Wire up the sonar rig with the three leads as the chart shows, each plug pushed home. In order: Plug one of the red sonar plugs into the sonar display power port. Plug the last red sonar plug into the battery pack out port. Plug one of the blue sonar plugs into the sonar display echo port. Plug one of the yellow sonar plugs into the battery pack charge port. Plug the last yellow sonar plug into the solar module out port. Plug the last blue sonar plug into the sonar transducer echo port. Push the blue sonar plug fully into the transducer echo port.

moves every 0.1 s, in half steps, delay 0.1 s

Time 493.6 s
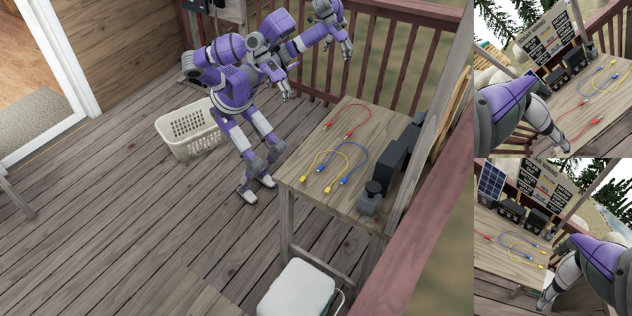C546 R518721557500600500568500427096t515488623i521606624m504606625r487607622e432699586 L589722620500600500432500573096t515512623i521394624m504394625r487393622e601719691

hold
Lm500502500
Li498500500m500519499r500511501
Li496500500m500544485r500542494
Li495500500m502555462r502563467
Lm502541456r503551448
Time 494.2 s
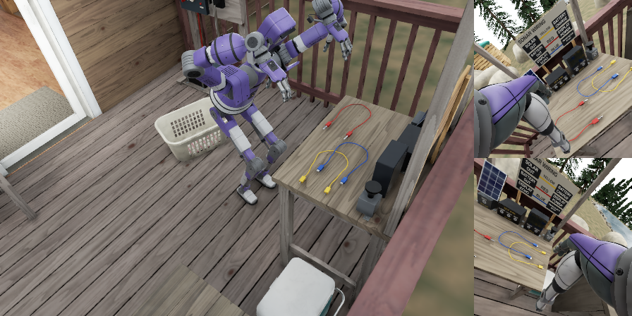C546 R519721557500600500568500427096t515488623i521606624m504606625r487607622e432699586 L589722620500600500432500573080t515512623i517394624m504439609r488438613e601719691

Li498500500m502517469r503523456
hold
Lm500501494r500500492
Li500501500m500500496r500499496
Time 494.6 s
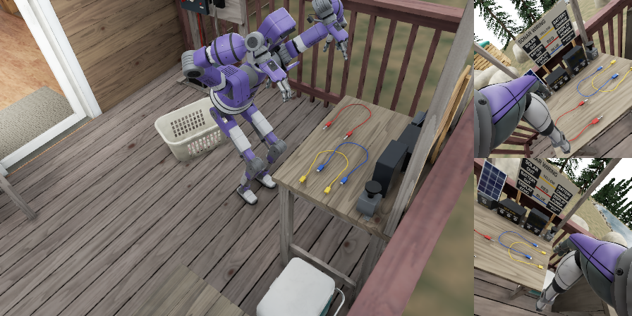C546 R519721557500600500568500427096t515488623i521606624m504606625r487607622e432699586 L589722620500600500432500573072t515512623i515395624m506456577r490461569e601719691

R497506497501504498500 L508506508499500502500t500494501i500506501
R495514491502508496500 L521512518497498503500t500489501i500511501
R491522485503514493500 L535522530494498504500t500488501i500514501
R487528479504520491500 L546528539493498506500t500487500i500514500
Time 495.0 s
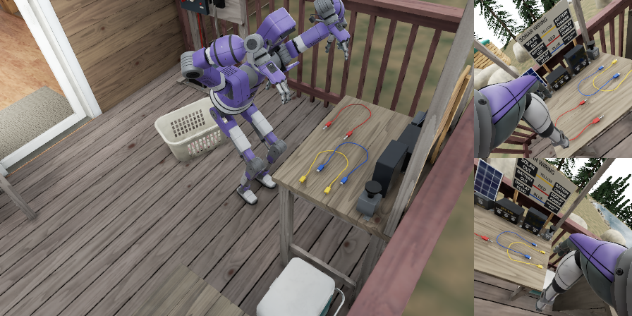C546 R517724555503600501564499423096t515488623i521606624m504606625r487607622e430700585 L593724623498600498431500572056t515502624i516406625m506456575r490460566e603722695

R483536473505526489500 L559536549492496508500t500487500i500513500
R480542470506528487500 L568540555492494509500t500487500i500513500
R477548468506530485500 L572544561489494510500t500487500i500513500
R479546469506530485500 L572546561490496509500t500489500i500506500e494560585
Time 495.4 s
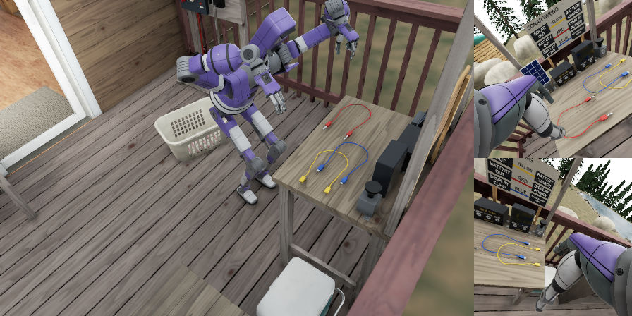C546 R514732549513599504547497412096t515488623i521606624m504606625r487607622e424705584 L606733635491599491428501570032t515486624i516423625m506456575r490460566e606735711

R479546469506530485500 L573546564490496509500t500491500i500505500e485552581
R477548466504532486500 L573546564489494510500t500498500i500505500m500500499e481552575
R477548466504532486500 L573546562489494510500t501486497i502520496m500500497r500500497e477550569
R480546470502530486500 L572544561490496509500t500499500i499501500m500501500r499500500e475540559
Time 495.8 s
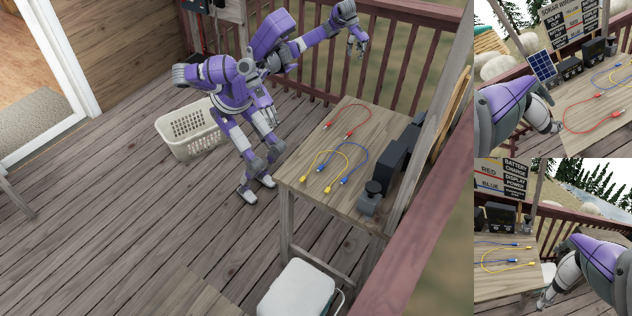C546 R509743542526597503524497403096t515488623i521606624m504606625r487607622e418711582 L622743648484597482426501567017t515477624i516433625m506456573r490460566e602747728

R480546470502530486500 L572544561491496507500t501488498i501509498m500500499r500500499e473534552
R479548469502530486500 L572544561490494509500t499505501i498491502m500500502r500500501
R478546471502530486500 L570546560490494509500r500500501
R478546471500532485500 L570546560490496509500
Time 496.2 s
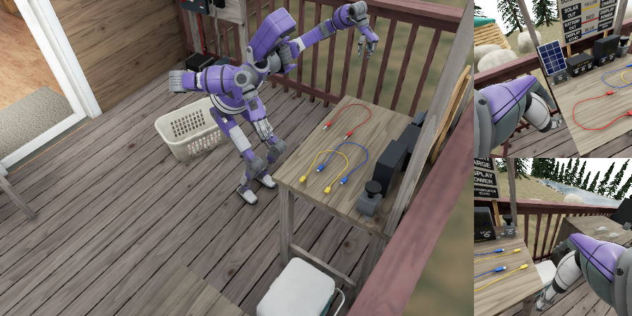C546 R505753535537593497501497400096t515488623i521606624m504606625r487607622e414718581 L638752661479594474424501565015t515475624i515432625m506457574r490460566e596754738

R479548469500532485500 L573546562490494509500
R480548470499530487500 L572546561490494509500i500499500
R480550470499532487500 L572546561490494509500
R480546472498530484500 L570544560491494507500
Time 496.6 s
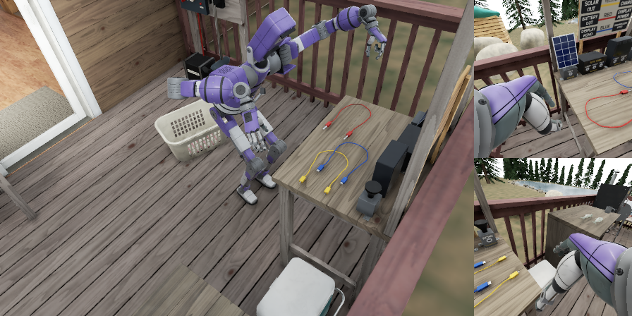C546 R501763528545588487477498403096t515488623i521606624m504606625r487607622e411724579 L654762674473590466421500562019t515477624i515429626m506456575r490460566e594756741

R481544474497528486500 L570546560489494506500
R484538476498526488500 L570546560488496508500
R487534479499522491500 L569544558490496509500
R489526484499516493500 L561540550492496508500
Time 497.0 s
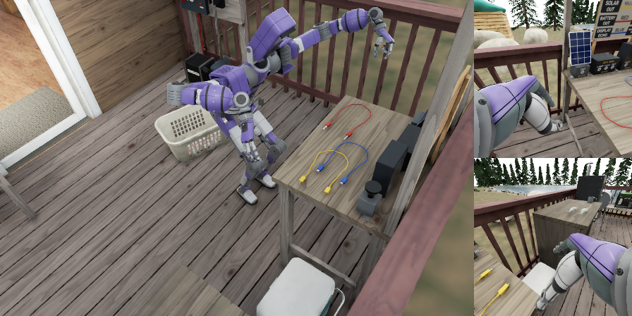C546 R497771523550583477459500409096t515488623i521606624m504606625r487607622e410729576 L669772687469585457419500559020t515478624i515429626m506456575r490460566e597756737

R493516491498510495500 L550532541494496504500
R497506497 L539524532495496502500
L524514519497496503500
L509506508
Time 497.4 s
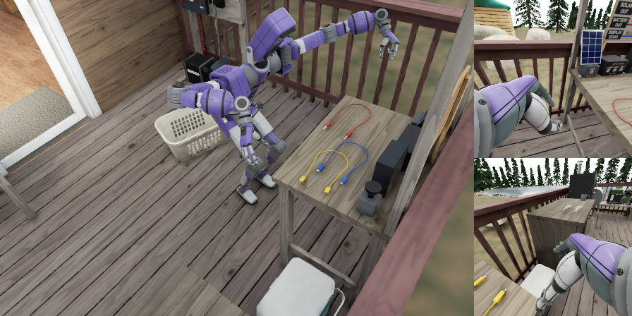C546 R497773521551582474455500411096t515488623i521606624m504606625r487607622e410730575 L677777694467582452418500557020t515478624i515429626m506456575r490460566e603755728

hold
hold
hold
B500499500
B501497500
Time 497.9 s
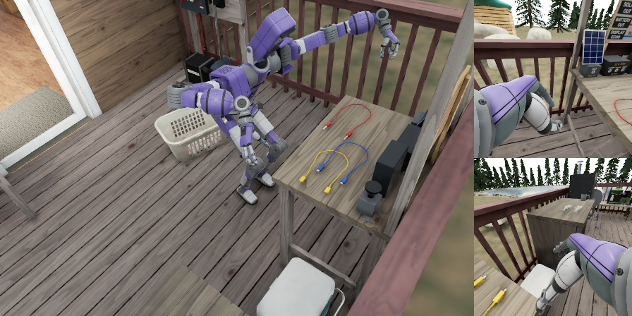C546 R496773521551582474455500411096t515488623i521606624m504606625r487607622e410730575 L677777694467582453418500557020t515478624i515429626m506456575r490460566e603755727

B502494499
B502490499
B503487499
B503484498
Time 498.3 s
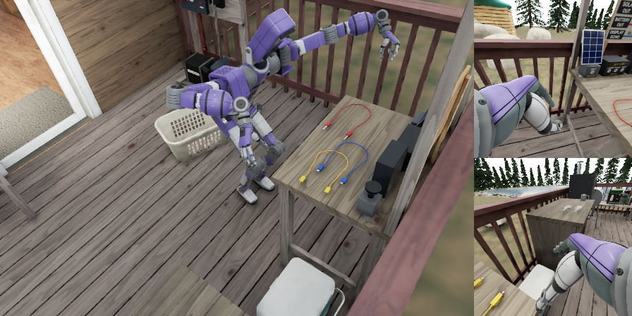C546 R495773519551582474455500411096t515488623i521606624m504606625r487607622e408730572 L676777691467582453418500557020t515478624i515429626m506456575r490460566e601755724

B504481498
B505478498
B506476498
B506474497
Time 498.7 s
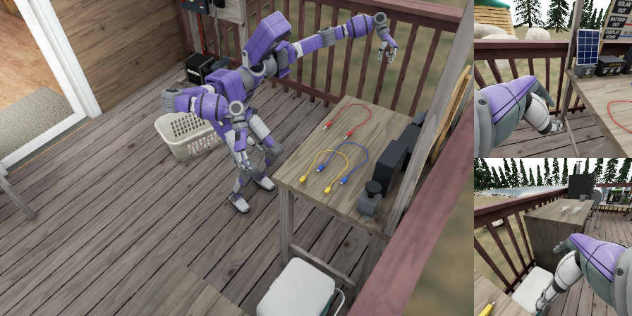C546 R488773511551582474454500411096t515488623i521606624m504606625r487607622e402730565 L671777682467582453418500557020t515478624i515429626m506456575r490460566e596755715

B506471497
R498502499 B507469497
B507467496
B507466496
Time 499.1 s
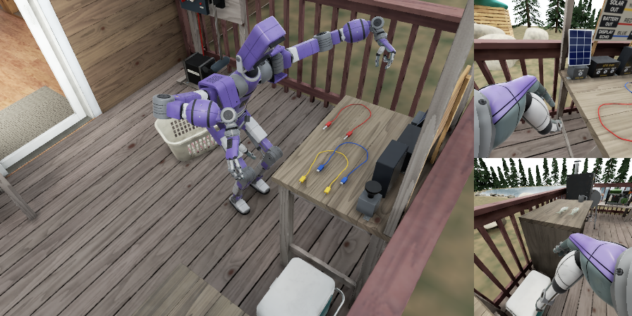C546 R479774500551582473453500412096t515488623i521606624m504606625r487607622e393730554 L663777670467582453419500558020t515478624i515429626m506456575r490460566e588755703

B508464496
B509463496
B509462496
B509461496
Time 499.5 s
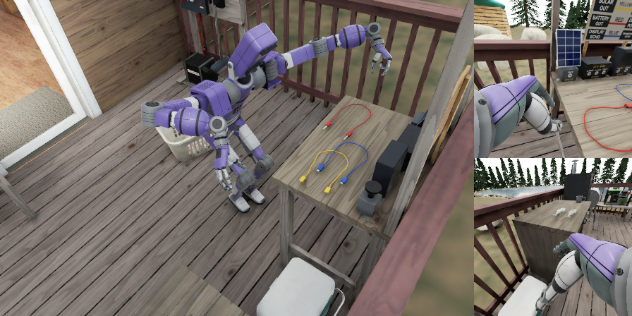C546 R468774487550582473452500412096t515488623i521606624m504606625r487607622e382730542 L654777654466582454419500559020t515478624i515429626m506456575r490460566e579755688

B509461496
B508461496
B508461496
B509461496
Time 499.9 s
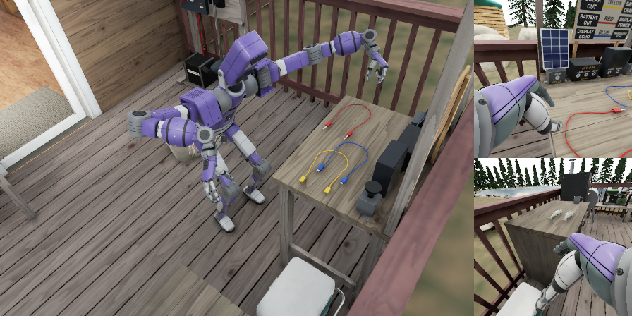C546 R456774473550582472451500413096t515488623i521606624m504606625r487607622e370730528 L644777637465582454420500560020t515478624i515429626m506456575r490460566e570755672

B509462496
B508463496
B508464496
B508466497
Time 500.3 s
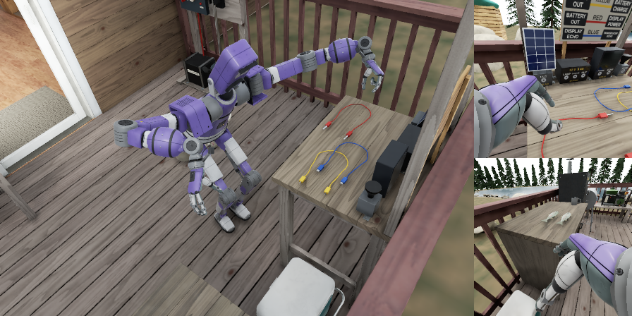C546 R444774459550582471450500413096t515488623i521606624m504606625r487607622e359730516 L634777621465582455421500561020t515478624i515429626m506456575r490460566e560755657

B507466497
B507469497
B507471497
B506474497
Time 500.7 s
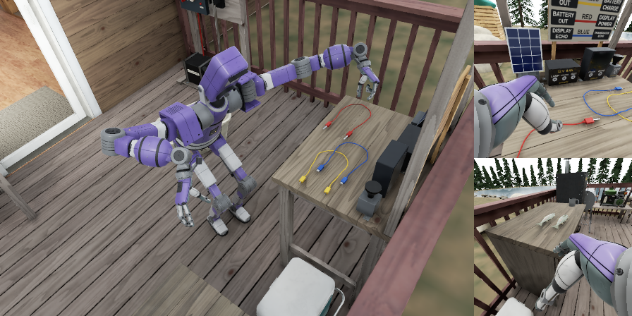C546 R433774447550582471449500414096t515488623i521606624m504606625r487607622e350730506 L625777608465582455421500562020t515478624i515429626m506456575r490460566e552755645

B505475497
B505478497
B504481498
B503484499
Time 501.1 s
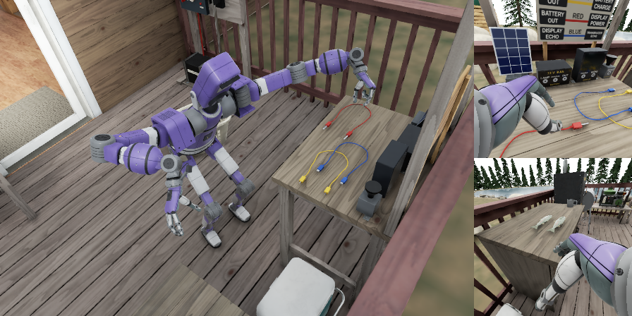C546 R425774439549582470449500414096t515488623i521606624m504606625r487607622e343730498 L618777598464582455422500562020t515478624i515429626m506456575r490460566e546755636

B503487499
B503490499
B502493499
hold
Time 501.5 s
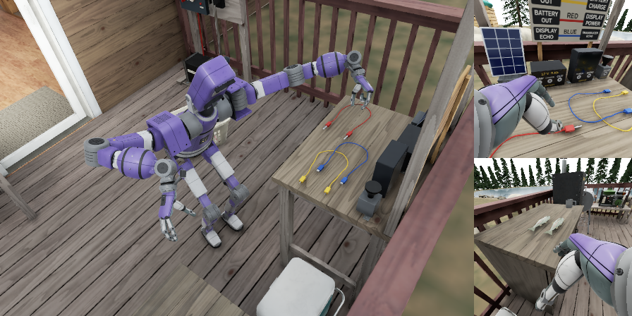C546 R422774434549582470448500414096t515488623i521606624m504606625r487607622e340730495 L615777593464582455422500563020t515478624i515429626m506456575r490460566e543755632

hold
hold
hold
hold
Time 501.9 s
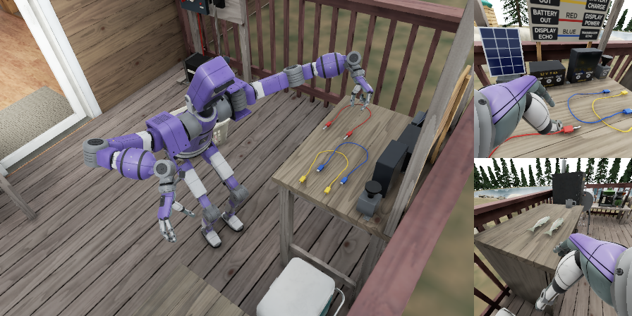C546 R422774434549582470448500414096t515488623i521606624m504606625r487607622e340730495 L615777593464582455422500563020t515478624i515429626m506456575r490460566e543755632

L500514500
L500530500
L499546502
L500554500
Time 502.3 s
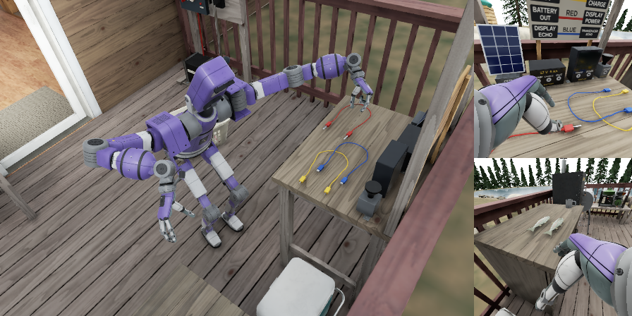C546 R421774434549582470448500414096t515488623i521606624m504606625r487607622e340730495 L615782593464582455422500563020t515478624i515429626m506456575r490460566e543757634

L500556500
L500554500
L499544502
L500530500
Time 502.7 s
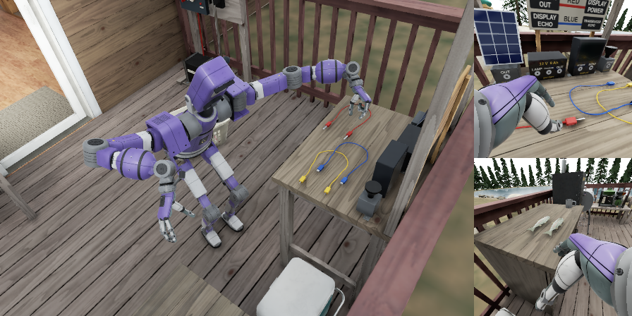C546 R421774434549582470448500414096t515488623i521606624m504606625r487607622e340730495 L615793593464582455422500563020t515478624i515429626m506456575r490460566e542760636

L500516500
hold
hold
hold
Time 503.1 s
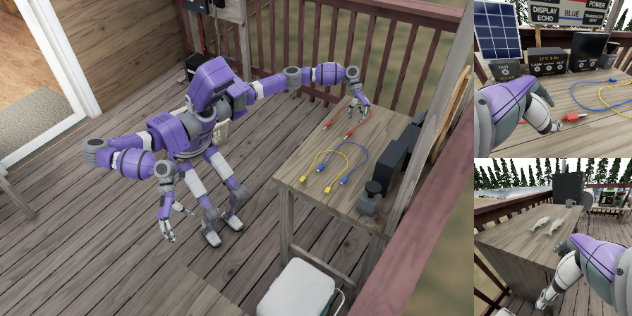C546 R421774434549582470448500414096t515488623i521606624m504606625r487607622e340730495 L615796593464582455422500563020t515478624i515429626m506456575r490460566e542760636

L492506492
L486516483
L481524474
L477530468500502500500
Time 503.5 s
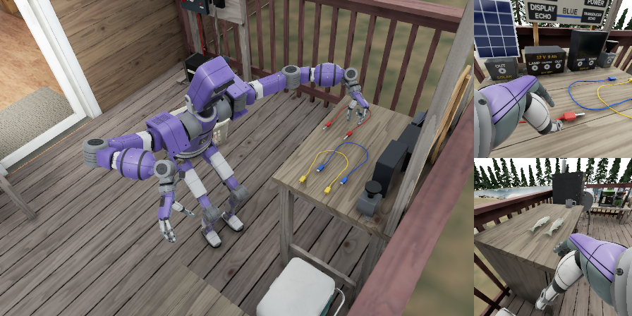C546 R421774434549582470448500414096t515488623i521606624m504606625r487607622e340730495 L612799589464582455422500563020t515478624i515429626m506456575r490460566e540760640

L477534468
L481530474
L487522484
L492514492
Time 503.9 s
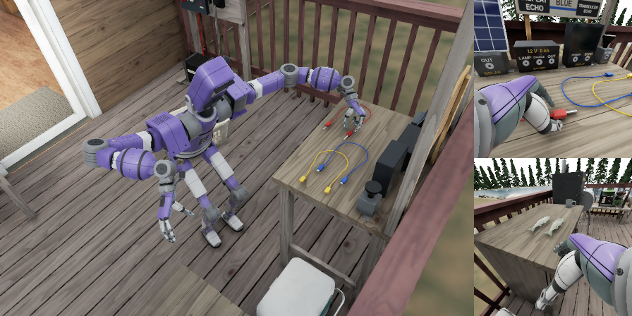C546 R421774434549582470448500414096t515488623i521606624m504606625r487607622e340730495 L608806584463582456423500563020t515478624i515429626m506456575r490460566e538761643

L497508497
L500504500
hold
hold
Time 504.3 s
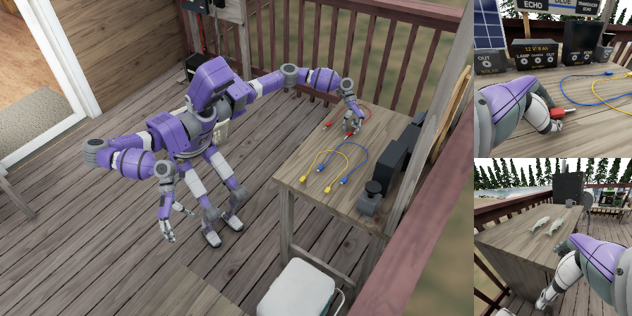C546 R421774434549582470448500414096t515488623i521606624m504606625r487607622e340730495 L608807584463582456423500563020t515478624i515429626m506456575r490460566e538761643

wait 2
L500502500
L500504500
L500506500
L500506500
L500504500
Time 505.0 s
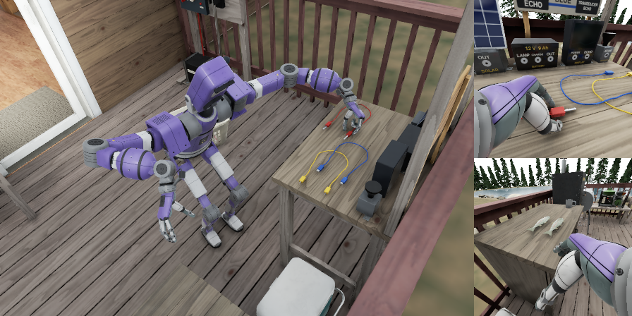C546 R421774434549582470448500414096t515488623i521606624m504606625r487607622e340730495 L607808584463582456423500563020t515478624i515429626m506456575r490460566e538761643

L500504500
L500504500
L500504500
L500504500
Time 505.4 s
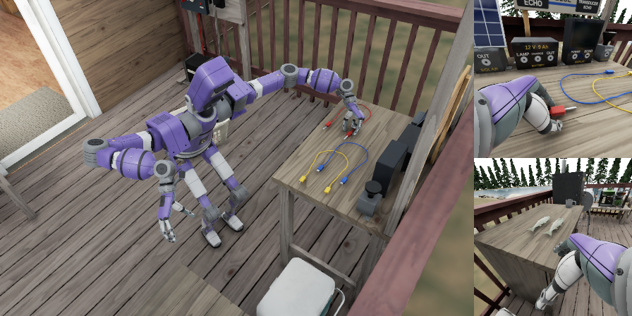C546 R421774434549582470448500414096t515488623i521606624m504606625r487607622e340730495 L607809584463582456423500563020t515478624i515429626m506456575r490460566e538761643

L500506500
L500500500
hold
hold
hold
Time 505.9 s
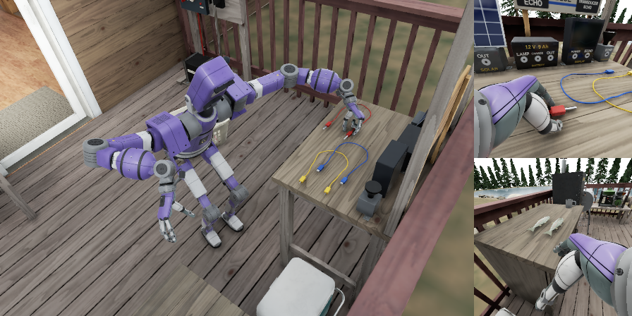C546 R421774434549582470448500414096t515488623i521606624m504606625r487607622e340730495 L607809584463582456423500563019t515477624i515429626m506456575r490460566e538761642

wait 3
L500498500t500498500i500503500
Lt500496500i500506500
Lt500496500
Lt500496500i500506500
Lt500497500i500506500
